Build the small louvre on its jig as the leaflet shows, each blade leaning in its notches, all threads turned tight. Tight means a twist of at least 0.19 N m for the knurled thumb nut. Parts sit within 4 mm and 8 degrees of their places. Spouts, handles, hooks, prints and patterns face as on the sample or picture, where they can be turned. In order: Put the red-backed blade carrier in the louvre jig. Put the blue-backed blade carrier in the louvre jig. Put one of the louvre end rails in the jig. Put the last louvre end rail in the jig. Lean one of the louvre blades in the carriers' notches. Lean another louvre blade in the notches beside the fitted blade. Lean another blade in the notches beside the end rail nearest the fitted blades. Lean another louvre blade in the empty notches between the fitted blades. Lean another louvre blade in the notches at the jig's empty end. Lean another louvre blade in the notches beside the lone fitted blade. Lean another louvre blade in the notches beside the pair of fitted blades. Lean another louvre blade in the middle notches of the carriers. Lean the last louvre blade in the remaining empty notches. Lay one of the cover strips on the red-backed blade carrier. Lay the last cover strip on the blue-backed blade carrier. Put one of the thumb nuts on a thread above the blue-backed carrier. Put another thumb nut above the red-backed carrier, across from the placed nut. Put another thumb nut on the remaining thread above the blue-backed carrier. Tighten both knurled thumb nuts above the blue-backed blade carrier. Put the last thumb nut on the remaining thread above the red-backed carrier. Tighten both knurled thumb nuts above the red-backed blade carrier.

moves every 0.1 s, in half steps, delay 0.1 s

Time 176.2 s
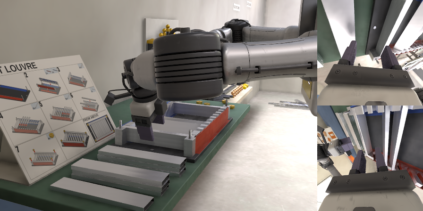C513 R509556533471571436529571565026e583506615 L497570474515593534538463585063e513514381

L456516399478502510500
L456512399478502510500
L454512398478500510500
L453512399478500510500e523488465
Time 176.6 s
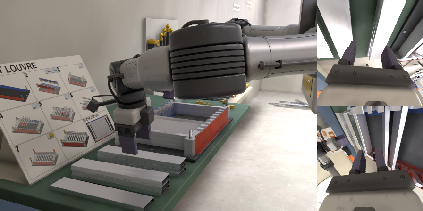C513 R509556533471571436529571565026e583506615 L488573452508598519541479589063e518512371

L455514400478500510500
L458518407481500507500
R500500500 L465524418487500506500
L477528446492500505500
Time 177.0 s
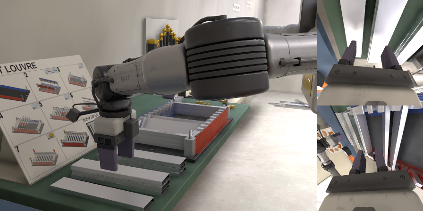C513 R509556533471571436529571565026e583506615 L478576431502600504542496591063e523511364

L489526472496500502500
L495518492
hold
hold
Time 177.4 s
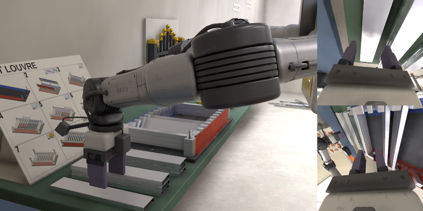C513 R509556533471571436529571565026e583506615 L475581423500600500542500591063e525513362

hold
L502510501500498500500
L502524501
L502538501500498500500
L500542500500498500492
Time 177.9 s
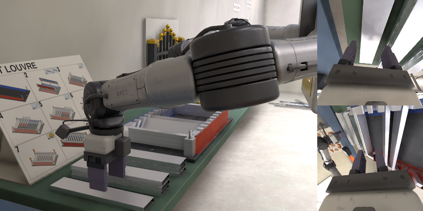C513 R509556533471571436529571565026e583506615 L475583423500600500541500591063e525514363

L499534497e492504509
L500522500e498502503
Re502506501 L500508500e498502503
L500504500
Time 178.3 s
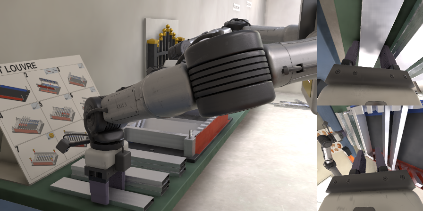C513 R509556533471571436529571565026e583506615 L475590423500600500540500591055e524516364

hold
L500498500500500500486
hold
hold
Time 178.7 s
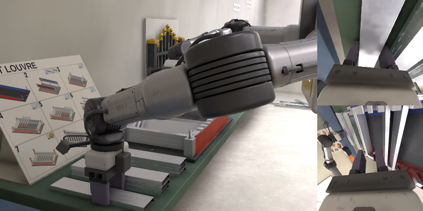C513 R509556533471571436529571565026e583507615 L475591423500600500540500592049e524516364

hold
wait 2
L500484500
L501464503
L503434511505500499500
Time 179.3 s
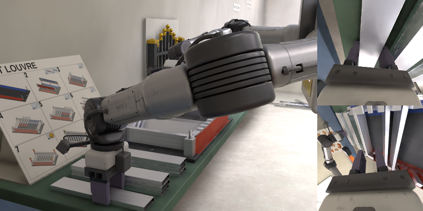C513 R509556533471571436529571565026e583507616 L475590423500600500540500592049e524516364

L508410521512500496500
L518402539516500493500
L526410558520500491500
L532426578521500489500e489476514
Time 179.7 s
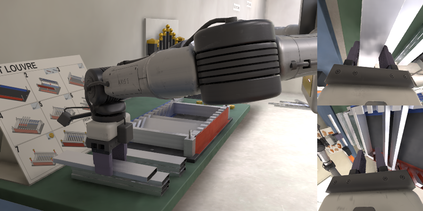C513 R509556533471571436529571565026e583507616 L477573428503600507540492591049e525511362

L537442590521500489500e482478522
L541456598521500492500
L544468601521500492500
L546480605522500490500
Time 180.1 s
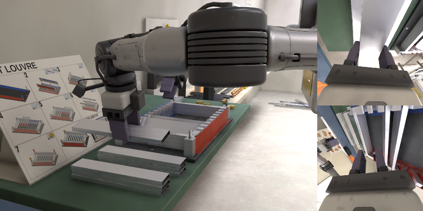C513 R509556533471571436529571565026e583507616 L485560446510597522539476589049e522507366

L547488608522500490500
L546496605522500490500e470510545
L546498605522500490500e471508552
L546500605522500490500e469512556
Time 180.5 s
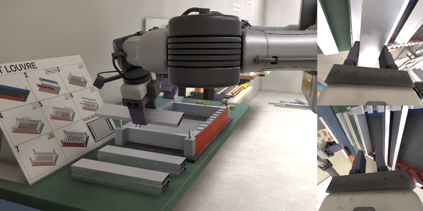C513 R509556533471571436529571565026e583506615 L495557468516592537537460584049e516509375

L545502607521500492500e471520560
L545502607521500492500e473522561
L546506605522500490500e475526564
L545508604522500490500e477530568
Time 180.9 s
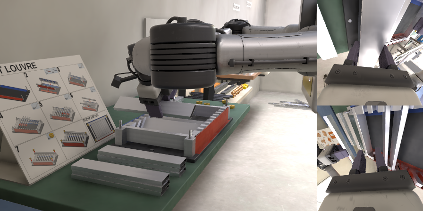C513 R509556533471571436529571565026e583507615 L505557491522584550534445577049e509512388

L544516601521500492500e480532572
L539530594519500493500e485538568
L532544578515500495500e490540559
L519544546509500496500
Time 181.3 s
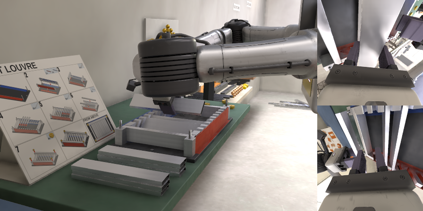C513 R509556533471571436529571565026e583507615 L514561512528574561530432568049e505519403

L507536519
L500520504
hold
L497502501
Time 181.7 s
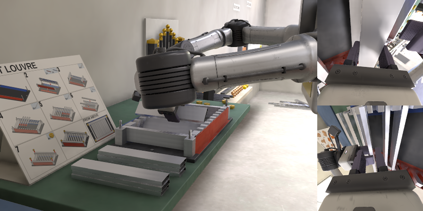C513 R509556533471571436529571565026e583507616 L517568519529571564528429565049e504524408

hold
hold
hold
L499500497
hold
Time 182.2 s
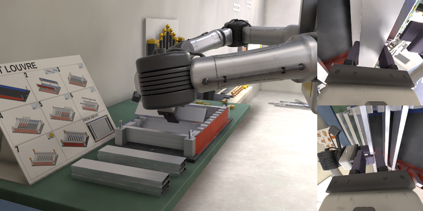C513 R509556533471571436529571565026e583507616 L517568519529571564528429565049e504524408

hold
hold
R495510492 L497504493
R490522482 L496512488502500501500
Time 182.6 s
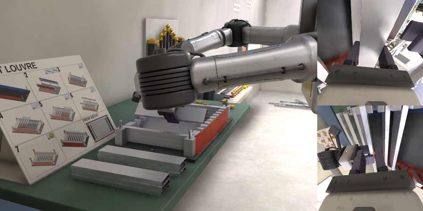C513 R509556533471571436529571565026e583507616 L516568519529571564528429565049e504524408

R484538465 L493520481
R480550453 L490522478
R480550453 L491518480
R483540462500500500491 L494512487
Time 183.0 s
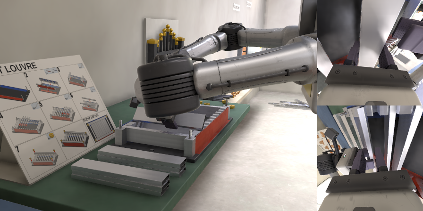C513 R505565526471571435529571565026e576510611 L515573515529570565529429564049e506527405

R489528475e476508481 L498506496
R492518486e486500489
R494508494
L500498500
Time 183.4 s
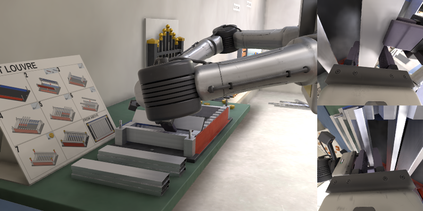C513 R503571521471571435529571565017e570512607 L514574514529571565529429564049e506528403

hold
R502500501500500500489
hold
hold
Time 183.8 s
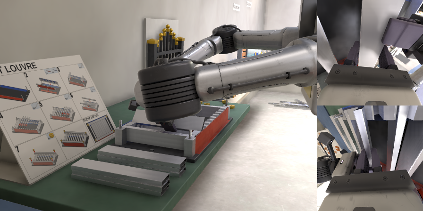C513 R503571521471571435529571565011e570513606 L514574514529571565529429564049e506528403

hold
R500500500500500500496
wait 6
L500500500500500500510
L500500500500500500507
hold
hold
hold
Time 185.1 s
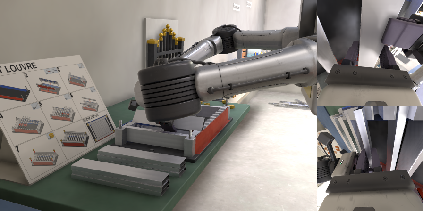C513 R503571521471571436529571565011e570513606 L514574514529571565529429564059e506528403

L500500500
L498494496
L492484486
L488468474496500502500
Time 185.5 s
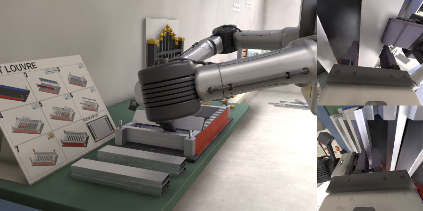C513 R503571521471571436529571565011e570513606 L514573513529570565529429564056e506528403

L485452463491498504500
R499502497 L479458450485498505510
R495506492501500498500 L468480429479500508500
R493514484 L462502412472500511500e512460453
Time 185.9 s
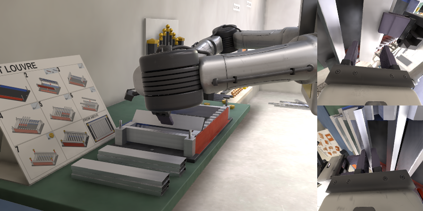C513 R503571520471571436529571565011e570513606 L511565506527575561530434569056e507522397

R488524477 L459510398468498514500e517460445
R486528473 L455512393468498514500e519468449
R488528474 L455512393468498514500e520470451
R493520481 L455512393467498513500
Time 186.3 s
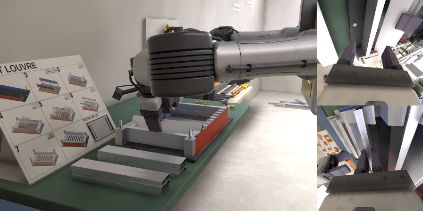C513 R501575516472571436529570565011e566515602 L502566485519588543534453581066e510514386

R495512490 L455512393466498514500
R497506493 L455510393467498515500
L455510393466498514500
L455512396468500514500e521488466
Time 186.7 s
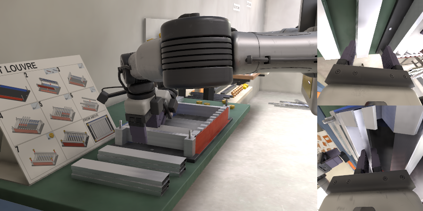C513 R499579513472571436529570565011e563516600 L493569462509597522536477590066e515510376

L459520402472500511500e518488474
L467526424479498508500e514494481
L480528455488498504500e508510486
R502496501500500500510 L491518483496500502500e503508495
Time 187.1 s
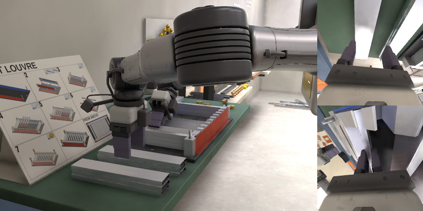C513 R499579513472572436529570565011e563517600 L485573442501600502537498593066e519508370

R499498502500500500504 L498510496
hold
L500498500
hold
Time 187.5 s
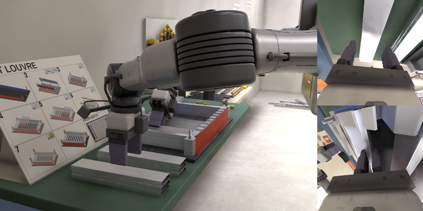C513 R499579513472572436529570565016e563516600 L484575440500600500537500593066e520509369

hold
hold
hold
R505488510 L500512500e495494504
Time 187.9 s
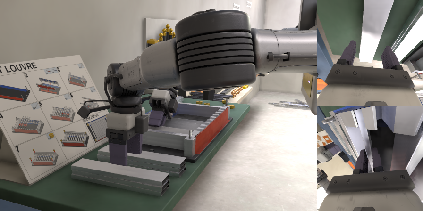C513 R499579513472572436529570565015e563516600 L484575440500600500537500593066e520509369

R512472523 L500524500
R516458535 L499538502
R520454545500500500512 L502546501500500500489
R528442559 L501534498
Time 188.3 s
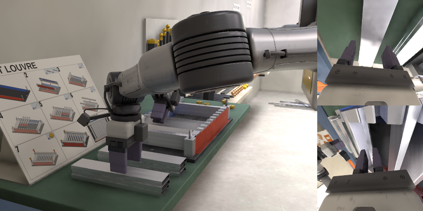C513 R502572518472572436529570565015e567513603 L483581440500600500537500593066e519510370

R533440574 L500520500
R538444584 L499508502
R538452584497500501500e579484550 Le499502502
R532466564e563488536 L500500500
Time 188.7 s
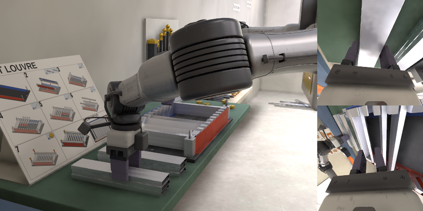C513 R509560534471571436529570565027e581509614 L484585440500600500537500593055e518512371

R520480540
R509490517
hold
hold
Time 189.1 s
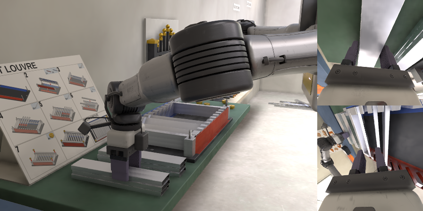C513 R513556542471571435529571564027e590507620 L484585440500600500537500593055e518512371

L500500500500500500486
hold
hold
hold
hold
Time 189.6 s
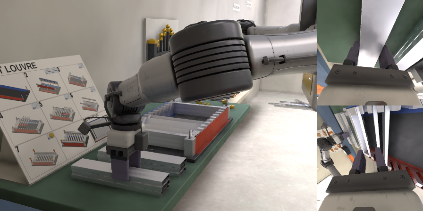C513 R513556542471571435529571564027e590507620 L484585440500600500537500593049e518512371

hold
L500500500500500500492
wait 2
L502484501500500500490
L504466509501500498500
L513446533509500496500e495476504
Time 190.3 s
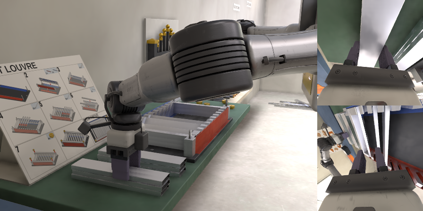C513 R513556542471571435529571564027e590507620 L484584440500600500537500593049e519512371

L525438562516500493500e491474515
L536442587521500492500
L542456600525502489500
L545470607526502488500
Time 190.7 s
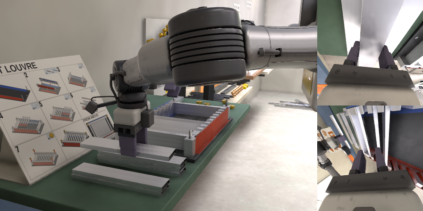C513 R513556542471571435529571564027e590507620 L489572452504599510537489592049e517508373

L547476608526502488500e474504550
L546478610527502491500e473506549
L544478609527502491500e476510551
L545480607528502489500e478518552
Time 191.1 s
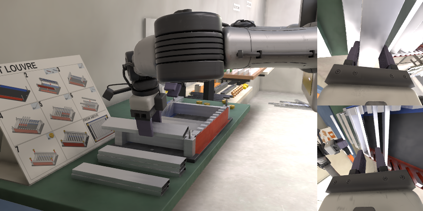C513 R513556542471571435529571564027e590507620 L498567475512595528536469588049e511509383

L546478610528500489500e478520559
L547480608528500489500e480518560
L546480610528502489500e481520566
L544488609528502489500e484526570
